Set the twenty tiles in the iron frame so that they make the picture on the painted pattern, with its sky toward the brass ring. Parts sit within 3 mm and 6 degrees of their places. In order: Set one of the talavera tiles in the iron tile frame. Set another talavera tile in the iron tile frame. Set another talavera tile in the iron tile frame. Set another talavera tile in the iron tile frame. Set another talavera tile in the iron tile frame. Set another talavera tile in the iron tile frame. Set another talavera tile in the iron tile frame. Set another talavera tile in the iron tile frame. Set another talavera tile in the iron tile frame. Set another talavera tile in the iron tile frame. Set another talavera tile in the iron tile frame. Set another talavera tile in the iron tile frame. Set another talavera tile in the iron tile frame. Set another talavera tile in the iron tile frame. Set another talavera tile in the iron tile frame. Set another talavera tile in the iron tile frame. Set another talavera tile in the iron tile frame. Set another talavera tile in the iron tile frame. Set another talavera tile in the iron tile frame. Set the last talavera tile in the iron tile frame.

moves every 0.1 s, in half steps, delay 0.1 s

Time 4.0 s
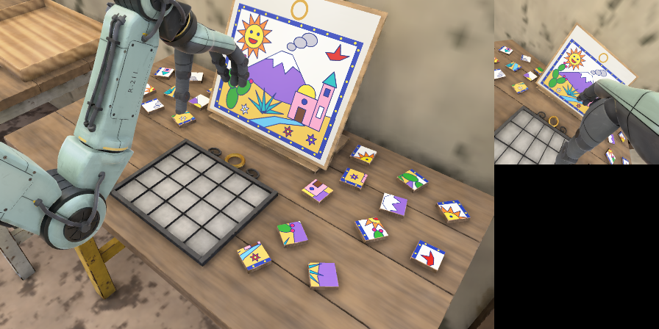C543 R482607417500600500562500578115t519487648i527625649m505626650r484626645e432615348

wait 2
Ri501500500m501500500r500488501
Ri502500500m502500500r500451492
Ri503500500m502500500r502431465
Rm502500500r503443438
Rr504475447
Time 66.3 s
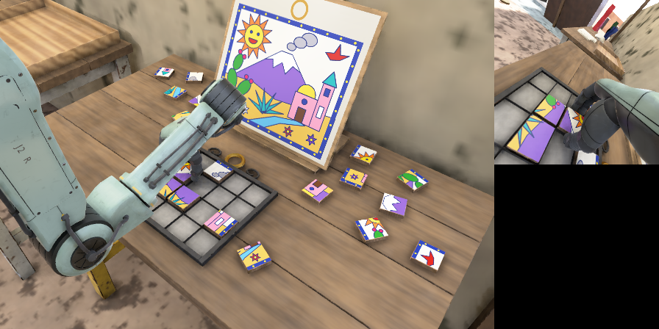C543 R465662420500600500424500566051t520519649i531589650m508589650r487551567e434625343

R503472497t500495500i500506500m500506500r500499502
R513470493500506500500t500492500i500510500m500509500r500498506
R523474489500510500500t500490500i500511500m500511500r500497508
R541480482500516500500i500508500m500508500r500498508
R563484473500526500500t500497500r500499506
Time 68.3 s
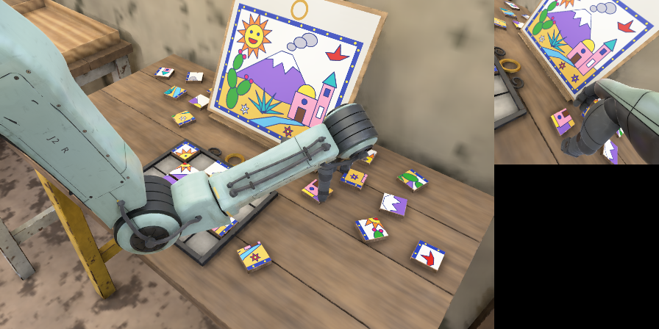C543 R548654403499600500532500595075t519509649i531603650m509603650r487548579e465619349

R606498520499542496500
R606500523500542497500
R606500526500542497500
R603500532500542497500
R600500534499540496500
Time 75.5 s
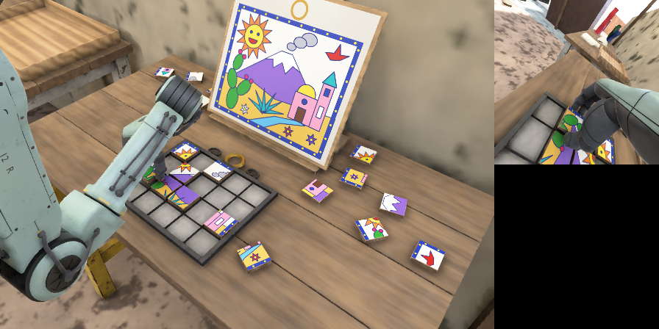C543 R445659418500600500423500564050t519520649i531589650m508590650r487552568e427625332

R500502500t500499500i500501500m500501500
R500498500t500497500i500503500m500503500
R500490500t500494500i500507500m500507500r500498505
R504480499t500491500i500510500m500510500r500497508
R513478496499504501500t500491500i500510500m500510500r500497508
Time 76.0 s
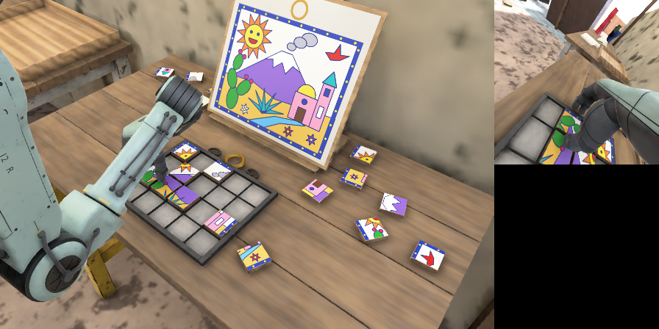C543 R445658418500600500423500564060t519516649i531595650m508595650r487551571e427625332

R524480491499508501500r500499506
R544484482500514500500r500499504
R564488474500520500500
R584494469500526500500
R598498464499528499500r500500501
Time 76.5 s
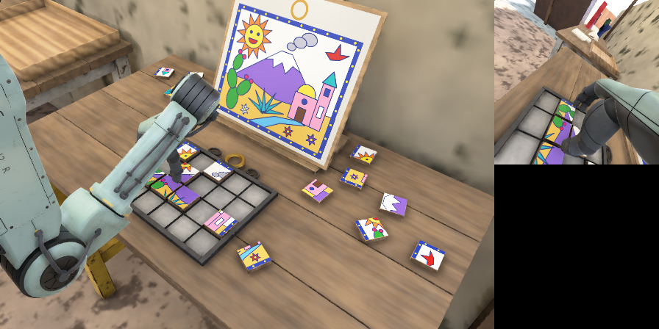C543 R457654413499600501432499574075t519509649i531603650m508603650r487548579e427625334

R604502461499530499500
R604502461497532497500
R603502459497532497500
R604500458497530497500
R604500458497530497500
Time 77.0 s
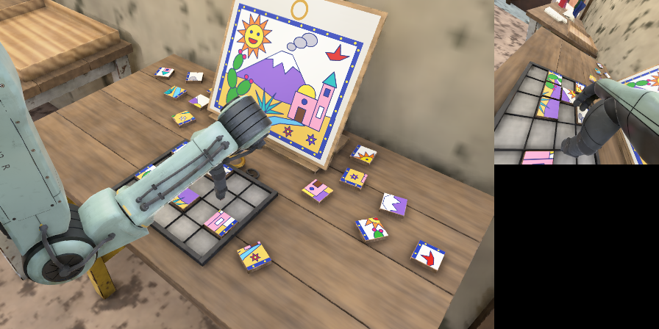C543 R485654402499600501457498590076t519508649i531603650m508603650r487548580e430625339

R604500461497532500500
R604502461497532500500
R605502460497532497500
R604500461497530497500
R604500461499530499500
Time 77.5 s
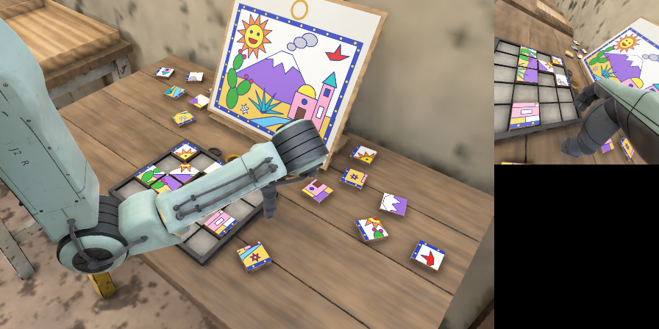C543 R514654391499600501485499599076t519508649i531603650m508603650r487548580e443625343

R604500461499532499500
R604500461497532497500
R604500461497532497500
R604500461500532497500
R605500459500532497500
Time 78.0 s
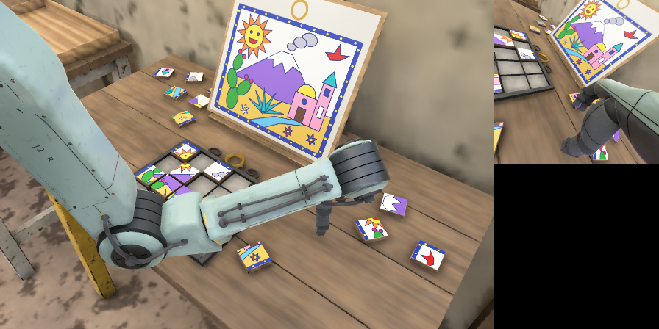C543 R542654380499600500515500599076t519508649i531603650m508603650r487548580e460621343

R605500460499532499500
R604498461497532497500
R604498461499530496500
R604500461500530497500
R603502462499532499500
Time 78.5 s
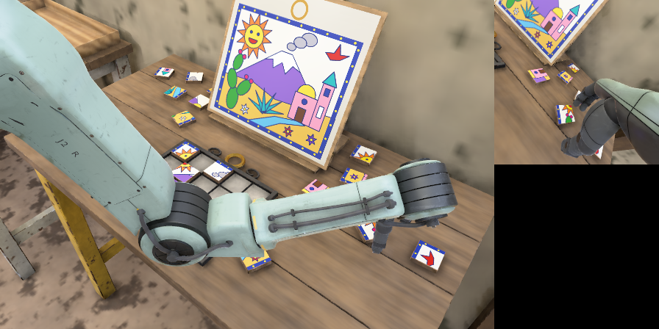C543 R571654369499600501543500590076t519508649i531603650m508603650r487548580e477615340

R587506469497526497500
R568508479499520496500
R545510490500512497500
R526512498500506497500
R513514502
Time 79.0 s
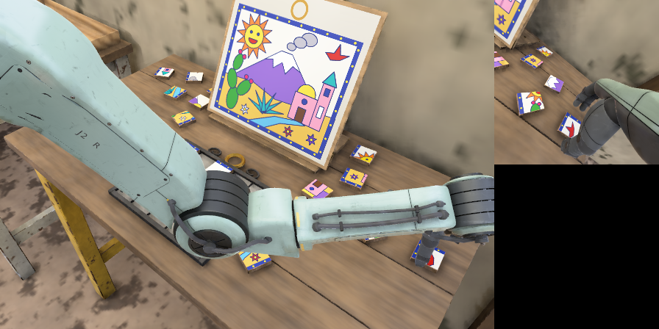C543 R590656362499600501559500581076t519508649i531603650m508603650r487548580e491607338

R508512503
hold
hold
R499500501
hold
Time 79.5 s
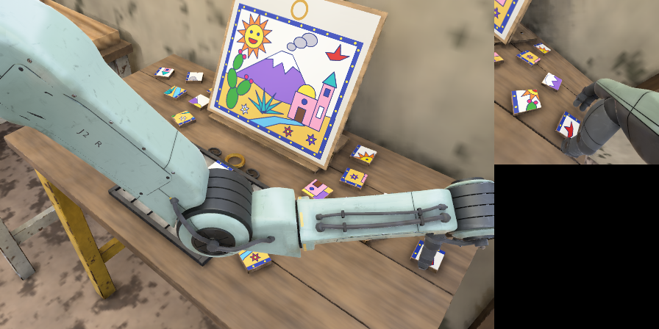C543 R591658363500600500559500580076t519508649i531603650m508603650r487548580e492606338

R500504500t500502500i500499500m500498500
R501516499t500506500i500495500m500495500
R501528496t500509500i500492500m500491500
R501530496t500511500i500490500m500490500
R501524499t500511500i500489500m500489500
